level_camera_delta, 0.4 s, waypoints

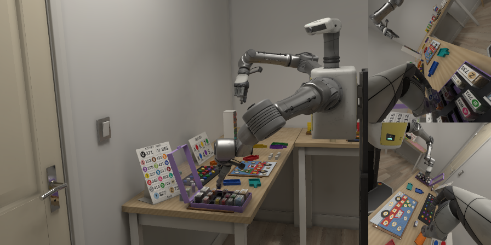R 309 263 2288, -1 100 0, -43 -1 -90, 24, tips 14 23 134, 16 79 136, 7 47 80, -11 43 71. L 122 531 1707, -31 91 28, -36 16 -92, 17, tips 15 -28 134, 17 -74 135, 7 -49 68, -11 -47 60. Base. Camera 609, -1 16 99, 100 6 0

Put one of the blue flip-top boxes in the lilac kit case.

R500500500500500500501t500500500i500500500m500500500r500500500 L500521501500500500485t500488497i501512497m500500500r500501500 B500500500
